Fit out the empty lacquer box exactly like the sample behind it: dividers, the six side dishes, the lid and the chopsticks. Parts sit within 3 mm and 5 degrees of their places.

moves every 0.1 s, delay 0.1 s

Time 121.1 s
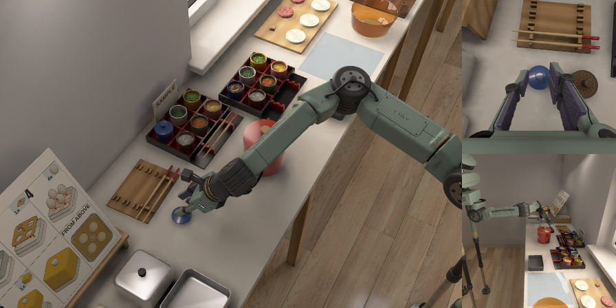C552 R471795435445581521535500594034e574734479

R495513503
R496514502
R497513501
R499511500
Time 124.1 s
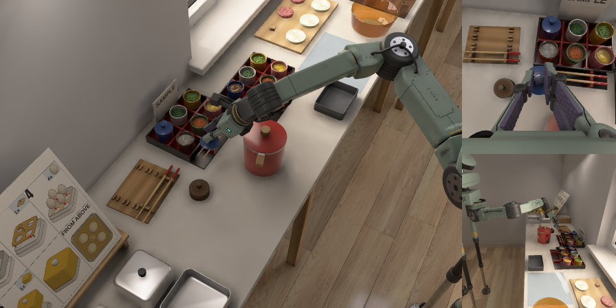C552 R490776485447581524542500591016e609725502

R524501554500503500500
R524500554500504500500
R524499554500504500500
R524499554501504500500
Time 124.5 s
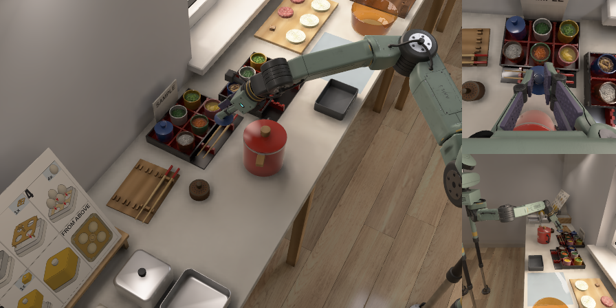C552 R500777507448581527546501589016e623727506

R523500553500503500500
R524500554500503500500
R524502554500503500500
R521508546
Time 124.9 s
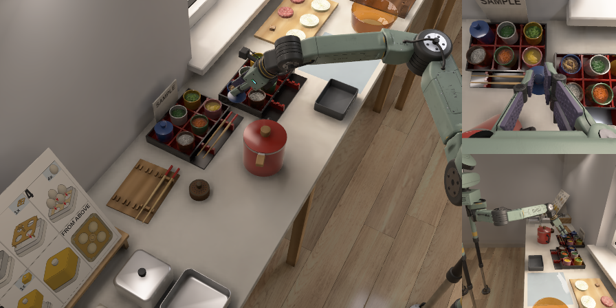C552 R508777526449581529550501587016e630729508

R517516540
R510519524
R505516511
R502510503
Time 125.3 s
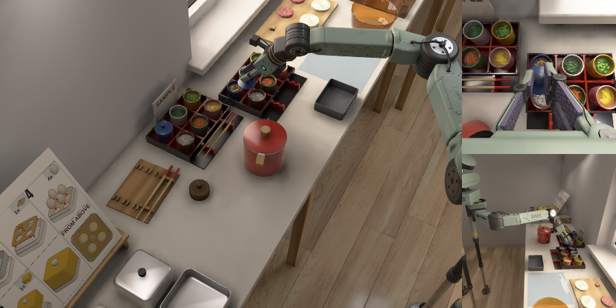C552 R515783543449581529551501586016e636735510

hold
hold
hold
R493501503
R485503508
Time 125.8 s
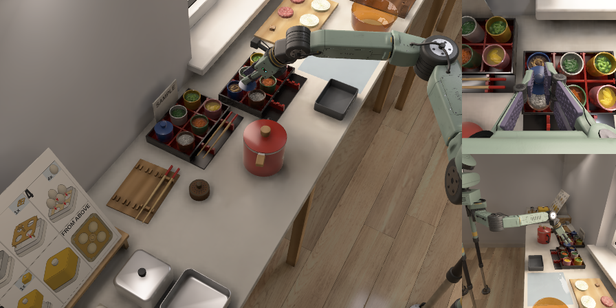C552 R516784543449581530551500586016e635735510

R479506512
R479508512500500499500
R485510509
R492510505
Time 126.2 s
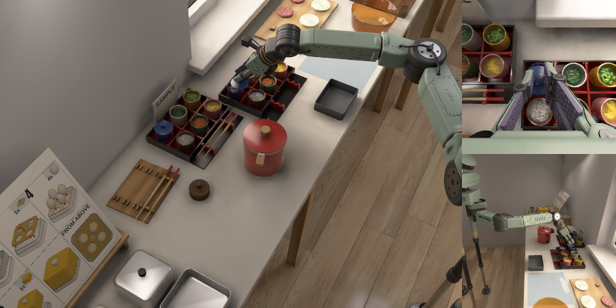C552 R508787548450582529551500586016e625738509

R498506502
hold
hold
R500501500
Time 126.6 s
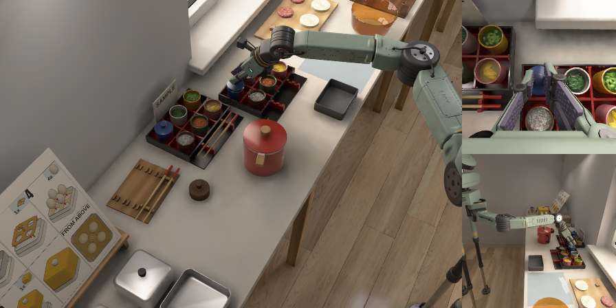C552 R506789548450581530551500586016e625739509

R500502500
R500503500
R500503500
R500504500
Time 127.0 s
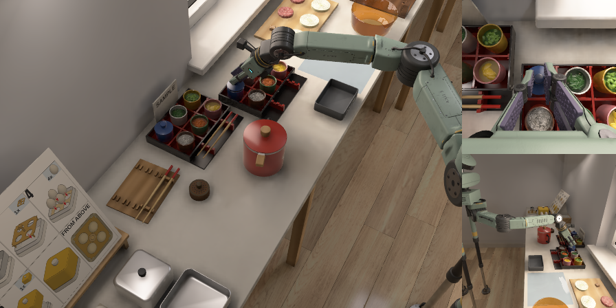C552 R506790548450582529551500586016e625739509

R500505500
R500504500
R500502500
hold
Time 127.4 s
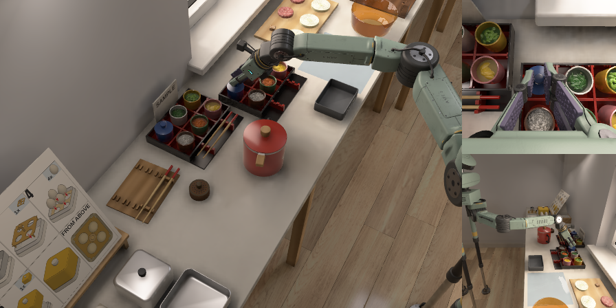C552 R506791548450581530551500586016e625740509

hold
R500501500500500500512
hold
hold
hold
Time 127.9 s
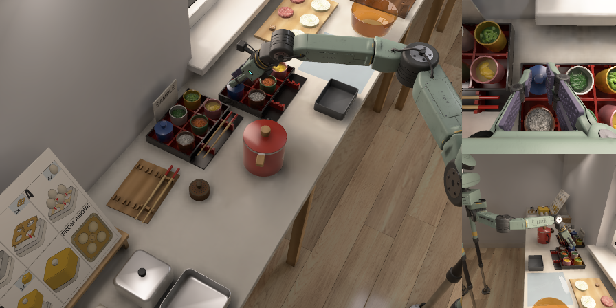C552 R507792548450581530551500586028e625740509

R500495500
R500488500
R498482497500500500482
R495481490
